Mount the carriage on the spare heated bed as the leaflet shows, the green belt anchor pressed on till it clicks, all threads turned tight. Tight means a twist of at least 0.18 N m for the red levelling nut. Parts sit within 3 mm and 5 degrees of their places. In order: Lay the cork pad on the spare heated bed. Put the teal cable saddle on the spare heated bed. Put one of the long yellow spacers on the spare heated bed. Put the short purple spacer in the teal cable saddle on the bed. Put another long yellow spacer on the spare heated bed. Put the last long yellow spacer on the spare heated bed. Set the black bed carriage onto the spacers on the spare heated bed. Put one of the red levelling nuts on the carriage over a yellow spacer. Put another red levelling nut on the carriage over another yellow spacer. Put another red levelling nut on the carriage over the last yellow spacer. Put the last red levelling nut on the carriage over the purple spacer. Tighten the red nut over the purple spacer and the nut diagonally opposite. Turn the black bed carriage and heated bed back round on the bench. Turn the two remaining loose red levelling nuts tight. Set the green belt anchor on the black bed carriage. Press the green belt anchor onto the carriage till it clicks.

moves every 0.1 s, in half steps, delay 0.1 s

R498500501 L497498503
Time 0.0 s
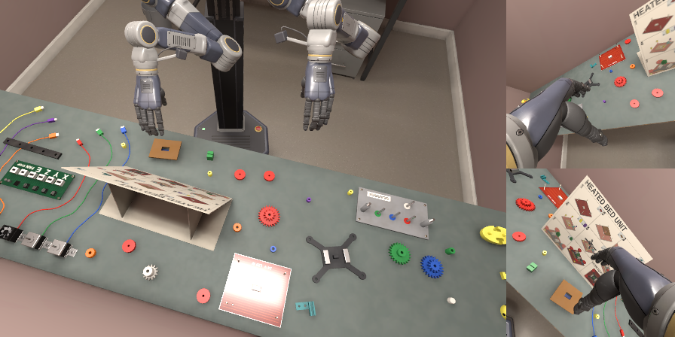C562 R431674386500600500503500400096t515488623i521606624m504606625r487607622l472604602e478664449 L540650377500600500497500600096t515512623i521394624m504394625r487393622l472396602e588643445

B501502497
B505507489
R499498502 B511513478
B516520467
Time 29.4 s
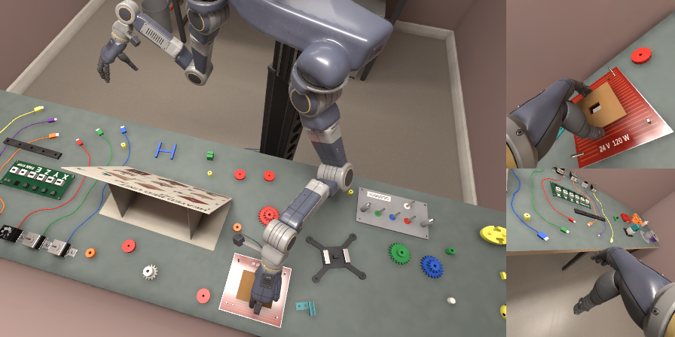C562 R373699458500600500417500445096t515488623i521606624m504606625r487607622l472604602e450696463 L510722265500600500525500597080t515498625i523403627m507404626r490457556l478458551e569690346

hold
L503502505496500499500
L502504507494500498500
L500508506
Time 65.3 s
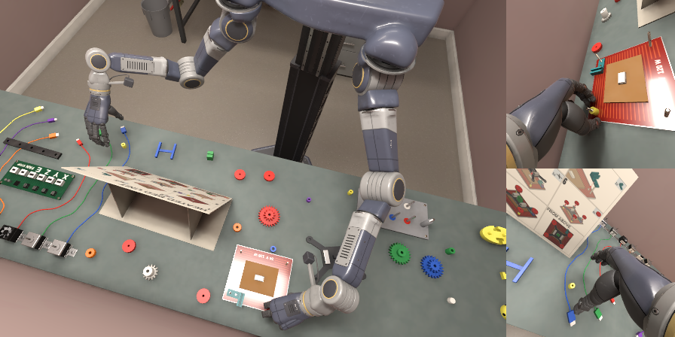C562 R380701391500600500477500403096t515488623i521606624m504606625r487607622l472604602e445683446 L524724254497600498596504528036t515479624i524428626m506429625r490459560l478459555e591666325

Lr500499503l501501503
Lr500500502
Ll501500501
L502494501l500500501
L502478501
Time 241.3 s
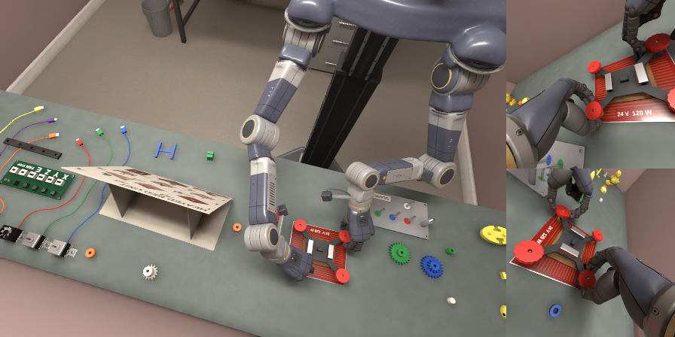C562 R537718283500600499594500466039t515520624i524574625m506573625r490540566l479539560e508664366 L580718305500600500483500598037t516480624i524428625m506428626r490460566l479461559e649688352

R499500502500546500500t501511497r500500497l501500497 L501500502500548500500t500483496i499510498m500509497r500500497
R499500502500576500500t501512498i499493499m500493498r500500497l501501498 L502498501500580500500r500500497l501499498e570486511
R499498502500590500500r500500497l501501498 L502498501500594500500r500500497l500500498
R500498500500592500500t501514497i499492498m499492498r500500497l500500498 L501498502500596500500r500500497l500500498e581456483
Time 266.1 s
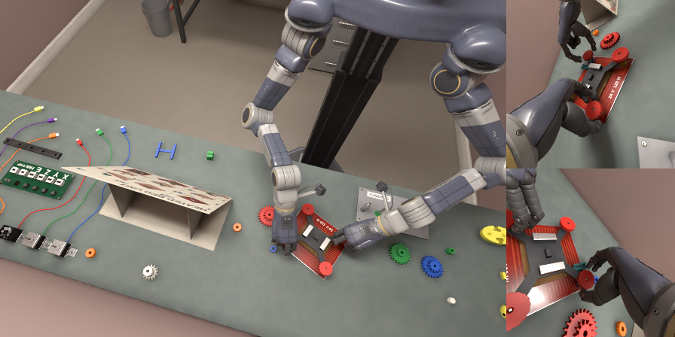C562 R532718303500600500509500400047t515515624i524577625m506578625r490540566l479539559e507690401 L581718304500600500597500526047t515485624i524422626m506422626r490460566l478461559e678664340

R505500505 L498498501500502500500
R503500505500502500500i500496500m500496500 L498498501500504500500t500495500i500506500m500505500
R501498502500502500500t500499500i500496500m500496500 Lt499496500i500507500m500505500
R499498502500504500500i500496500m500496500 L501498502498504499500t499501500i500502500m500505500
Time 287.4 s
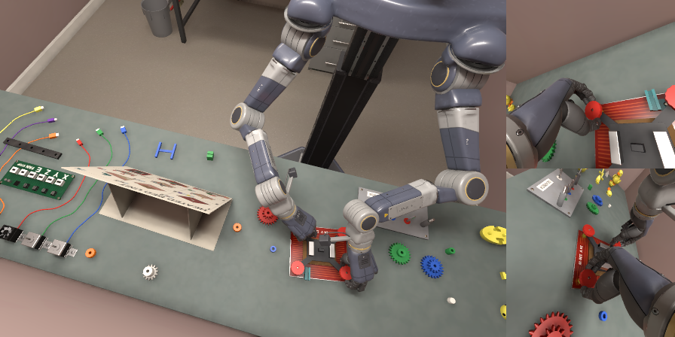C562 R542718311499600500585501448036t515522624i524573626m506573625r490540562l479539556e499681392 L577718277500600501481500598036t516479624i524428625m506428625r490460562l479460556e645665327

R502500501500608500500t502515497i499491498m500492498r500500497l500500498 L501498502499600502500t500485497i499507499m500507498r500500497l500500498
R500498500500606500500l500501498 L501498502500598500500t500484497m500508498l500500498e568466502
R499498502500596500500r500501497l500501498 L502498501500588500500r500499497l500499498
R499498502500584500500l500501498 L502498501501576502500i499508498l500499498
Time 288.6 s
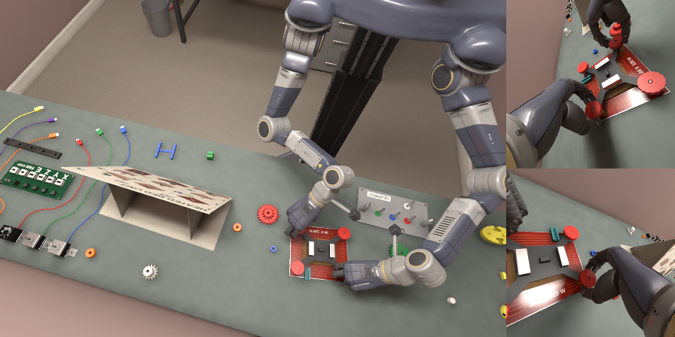C562 R543718311500600500417500445035t516522624i524572625m506572625r490542556l478542551e522690388 L577718276501600500599499484035t516478624i524428625m507428625r490458556l478458551e655654323

R497498503500506500500 L499498504502572501500
L499496504500536500500
hold
hold
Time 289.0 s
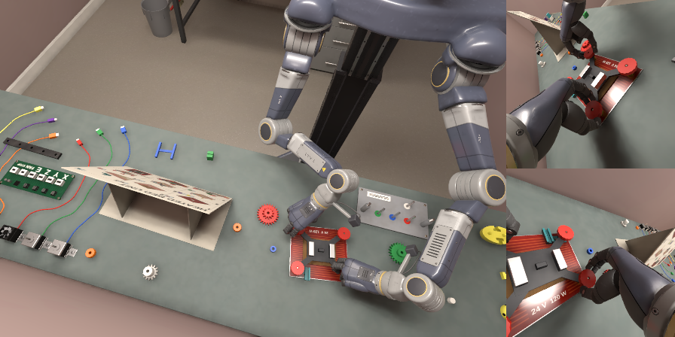C562 R542718311500600500415500447035t516522624i524572625m506572625r490542556l478542551e523689388 L577718276500600499588500453035t516478624i524428625m507428625r490457556l478458551e644652320

hold
L499498504
Rt500508498i499496499m500497499 Lt500492499i499504500m500504499
R499498504500498500500t499500500i500499500m500499500 L499498504500498500500t500499500i500499500m500500501
R499498502500492500500t500499500i500501500m500501500 L499498504500492500500t500501500i500498500m500498500
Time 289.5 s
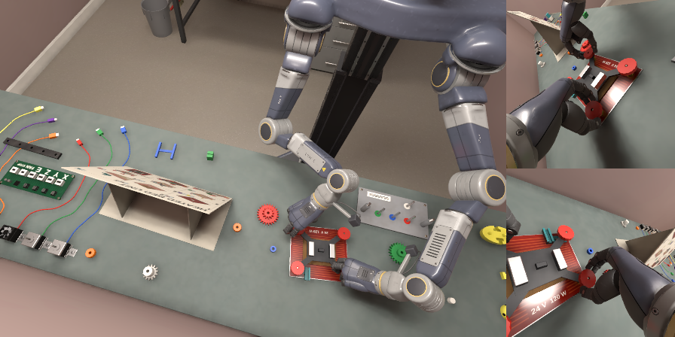C562 R542718311500600500416500446037t516521624i524573625m506573625r490542556l478542551e523689388 L577718276500600500588500453037t516479625i524427625m507427626r490457556l478458551e644652320

R498498499500486500500t500498500i500503500m500503500 L499498504500486500500t500502500i500497500m500497500
R498498499500464500500t500497500i500504500m500504500 L499500504500464500500t500503500i500497500m500496500
R499500502500430500500t500497500i500504500m500504500 L499500502500430500500t500503500i500497500m500496500e573514520
R501500504500412500500m500502500 L499498502500412500500t500503500r500500501
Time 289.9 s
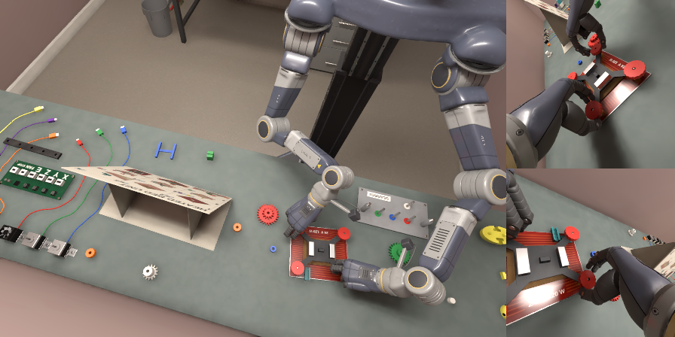C562 R542718310500600500429500430044t517517624i524576625m506576625r490542556l478542551e521690391 L577718276501600500596499473043t516482625i524424625m507423626r490457556l478458551e649654322

R501498502498416499500r500500501 L499496504500418500500r500502503l500500503
R499498502498426499500t499499500r500498503l500498504e479506540 L499496504499426502500r500502506l501502505
R498498501500428500500r500499506l500499504 L499498504499428502500m500501500r500501504l500501503e532502513
R498498501500428500500r500499504l501497504 L499500504500428500500r500500502l500502504e513528520
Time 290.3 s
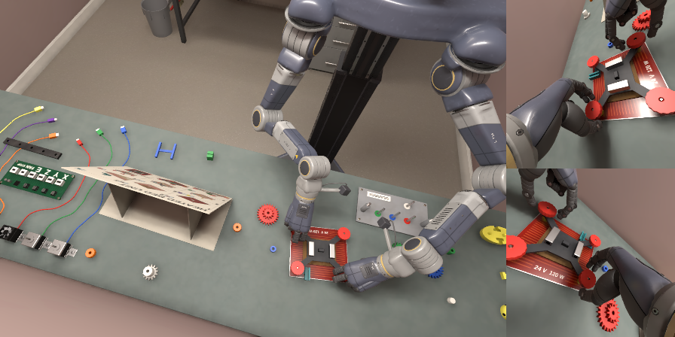C562 R542718311500600500483500402047t516516624i524578625m507577625r490541558l478540554e516694403 L577718276500600500594500533047t515484625i524423625m507421626r490460561l479460555e664655326

R499498502500428500500t499500500l501498503 L497500503500428500500r500500502l501502503e494558529
R499500502500426500500r500500502l501499504 L500498500500424500500l501501503
R499500502500418500500r500500502 L502498501500416500500r500500502
R499500502500412500500m500501500r500500502 L500498500500410500500r500500502l500500501
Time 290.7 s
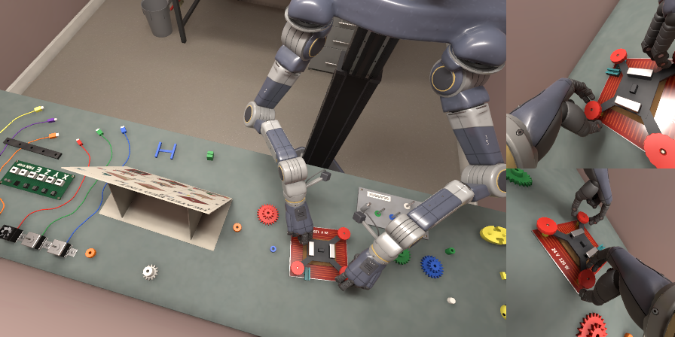C562 R542718311499600500538500408047t515516624i524578625m507577625r490540563l479538558e509692404 L577718277500600500562500579047t515484625i524423625m507422626r490460563l479461558e665664332

R499500504501404498500r500500502 L500500500501402498500r500500502l500500501
R499500504501396498500r500500502 L500500500501396498500r500500502
R499498502500392500500r500500502 L502500501499392498500e400506485
R502496501500392500500 L504500501499390498500
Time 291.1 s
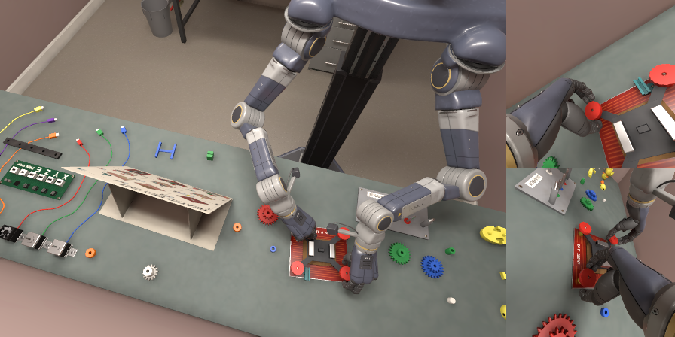C562 R542718311499600500591501458047t515516624i524578625m507578625r490540565l479539560e499682394 L576718276499600500492500600047t515484625i524423625m507422626r490460566l479461560e651671332

R504496501500392500500 L503500503501390498500e389478480
R503498503501396498500 L501500504502396499500
R504496501501434498500 L501496504501432498500
R504496501500476500500
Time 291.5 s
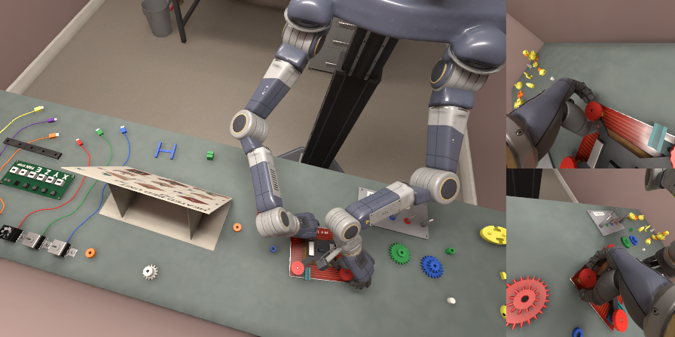C562 R542718310500600500594500533047t515516624i524578625m507578625r490540566l479539560e500668373 L576718276499600500424500566047t515484625i524423625m507422626r490460566l479461560e629668329

R501498504
hold
Rt500503500i500497500m500497500 Lt500496500i500503500m500504500
R499502504500502500500t500505500i500495500m500495500 L502502499t500495500i500505500m500506500
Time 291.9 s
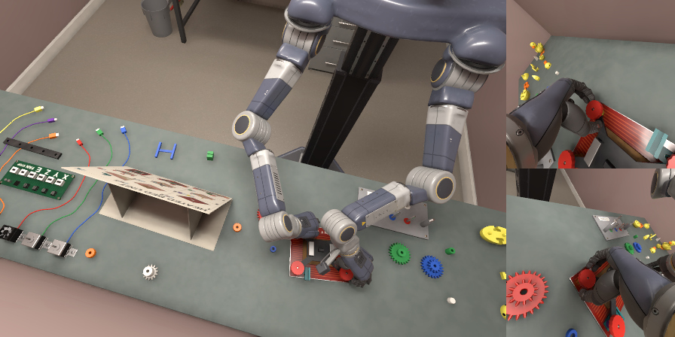C562 R542718311500600500593500538047t515516624i524578625m507578625r490540566l479539560e502666371 L577718277500600500422500562046t515484625i524423625m507423626r490460566l479461560e626667329

R500504506t500505500i500495500m500495500 L502502499500502500500t499495500i500505500m500506500
R501502504498504499500t500504500i500495500m500495500 L502500501t499495500i500505500m500506500
Rt499500500i500495500m500501500 L501498502500504500500t500500499i500505500m500501499
R501500502500504500500t500502500i499499500m500499500 Lt500496499i500501500m500503499
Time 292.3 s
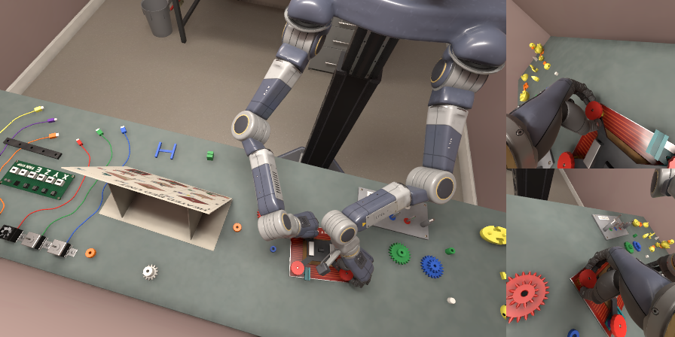C562 R542718311500600500593500536038t515520625i524572626m507574626r490540566l479539560e501667372 L577718276500600500422500563037t515481625i524428626m507428626r490460566l479461560e626667329

R499500502500504500500t501510498i499497499m500495498r500500498l500501498 L499500502500504500500t500489498i499503499m500506498r500500498l500500498
R499498502500512500500t501513497i499495498m500493498r500500497l501500497 L499500502500512500500t500483497i499506499m499508498r500500497l501500497
R501498502500524500500t501510498i499495499m500495499r500500497l501500497 L501498502500526500500i499507499r500500497e526500497
R501498502500556500500t501510498i499494499m499494498r500500497l501501497 L501498502500556500500t501484497m500509498r500500497l501499497
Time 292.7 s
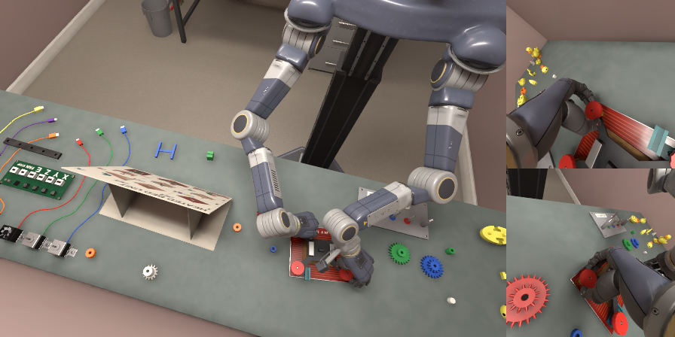C562 R542718311500600500596500529036t515522624i524572625m507573625r490540563l479539557e501668373 L577718276500600500428500569036t515479624i524429626m506429626r490460563l479461557e627668329

R501500504500588500500r500500497l501501497e477552577 L501500502500588500500i499507498m500509497r500500497
R499498504500604500500r500500497 L503498503500602500500t500483496i499508498r500500497l500500498e603510510
R499498502500606500500t502512498r500501497l500500498 L501498502500606500500t500482496m500509497r500500497l500500498
R499500502500606500500t502513497i499493498m500492498l500500498 L501500502500606500500l500500498e594490514
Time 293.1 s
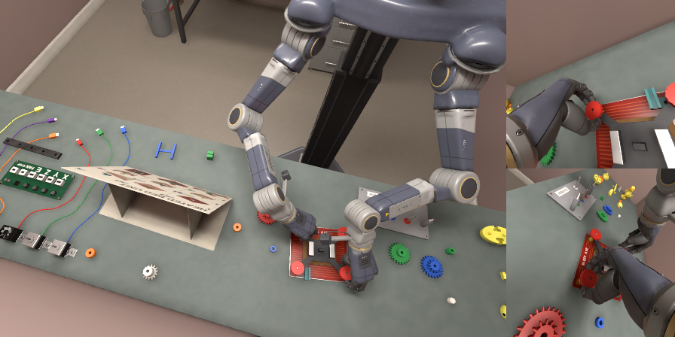C562 R542718311500600500593500464036t514522624i524572625m506573625r490540560l479540554e497678388 L577718276500600500485500599035t516479624i524429625m506429625r490460560l479460554e644670330

R499498502500604500500t502515497i499492498r500501497 L501498502499604502500r500499497l500499498
R500498500500596500500l500501498 L502498501502596501500e565466499
R500498500500588500500r500501498 L502500501502588501500
R499498502499582502500m500492498 L502500501500582500500t499482496r499499499l500499499
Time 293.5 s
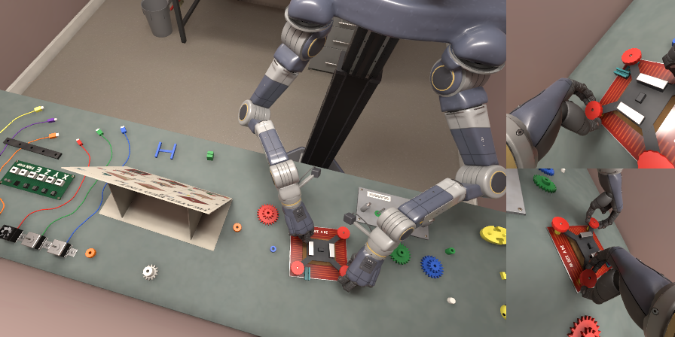C562 R542718311500600500543500410035t515522624i524572625m506573625r490541557l479541552e504689403 L577718277501600500557499582035t516479624i524429625m506429625r490459557l479460552e662666332

R499498502499578502500 L502498501499576502500
R499498502500574500500 L502498499502572501500e498470483
R499498502500574500500r499501499l500501500 L503498497502572501500r500498499
R498498501499578502500 L502498499500576500500
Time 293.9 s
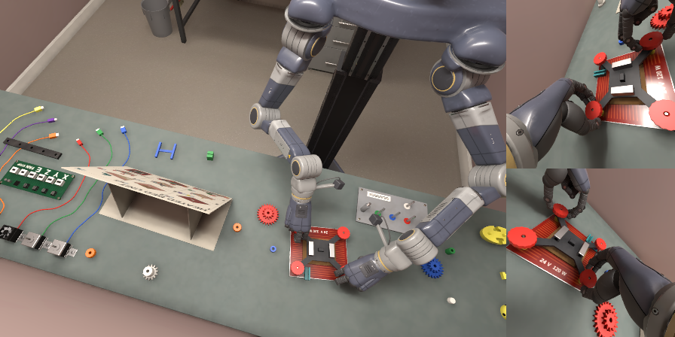C562 R543718311501600500486500401035t515522624i524572625m506573625r490542556l478541551e514694405 L577718277501600500593499537035t516479624i524429625m506429625r490458556l478459551e665659329

R498498501499580502500 L502498499500578500500
R498498501500584500500 L502500499500584500500e426482467
R498498501500592500500 L502500499500592500500
R497498503500574500500 L501498498502574501500
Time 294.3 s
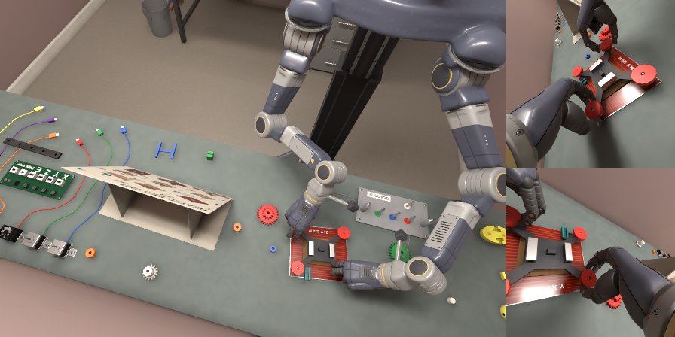C562 R542718311500600500431500428035t516522624i524572625m506573625r490543556l478542551e519692396 L577718277500600499597500476035t516478624i524428625m506428626r490457556l478459551e655657324

R499498504500536500500t499515497 L500498500502536501500t498484496i499510498m500511497
hold
hold
hold
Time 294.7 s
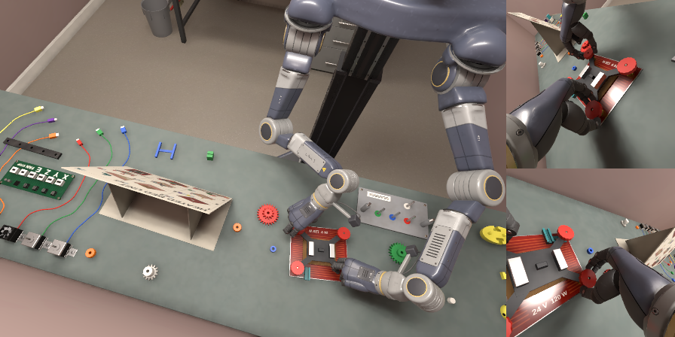C562 R543718311500600499415500448036t516522624i524572625m506573625r490543556l478542551e523690388 L577718276499600500588501452035t515478624i524428625m506428626r490457556l478459551e644654321

R497498503
Rt499508498i499496499m500496499 Lt499492498i499505499m500506498
R497498503500496500500t500501500i500501500m500500501 L499498502501498498500t500499500i500499500m500501500
R497498503500490500500t500499500i500502500m500502500e487498501 L499496502501492498500t500501500i500498500m500499500
R498498501500484500500t500498500i500503500m500503500 L499496502501484498500t500502500i500497500m500497500
R496498501500462500500t499497500i500504500m500504499 L499498502500462500500t500503500i500497500m500497500
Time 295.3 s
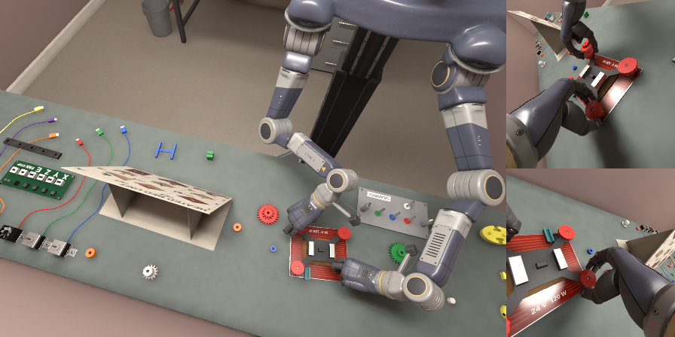C562 R542718311500600500416500445039t517520624i524573625m506574626r490543556l478542551e522690388 L577718276500600500589500455038t515480624i525426625m506426626r490457556l478459551e645654321

R498498501501430498500i500502500 L501498502500430500500t500505500i500496500m500495500r500501502l500501502e575518523
R501498504500412500500t500499500 L501498504500412500500t500503500m500497500r500504504l500501504
R501498504498414499500 L498496506500414500500t500502500i499499500r500501505l500501503
R499498502498420499500t500499500r500499502l500499501 L496498505500420500500m500500499r500501503l501501505
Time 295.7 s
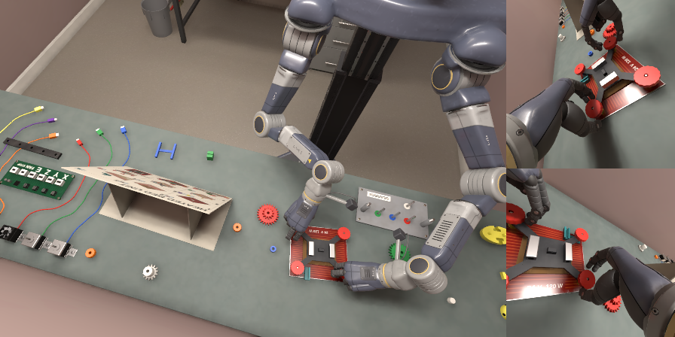C562 R542718311500600500449500414045t516517624i524576625m506577625r490543556l478542551e517693398 L577718276501600500600499499047t515484624i525422625m506422626r490459558l478460553e659657326

R500500500500422500500t499499500i500501501r500498506l500500503e472500525 L497498503499422502500r500499504e528514518
R500500500500422500500r500499504l500499504 L497498503501424502500l501501504e507546529
R498500501500424500500i500501500l501497504 L498500501502424501500r500500503l500500502e484566537
R499498504500420500500r501498503l501498505 L500498500500418500500l500500501
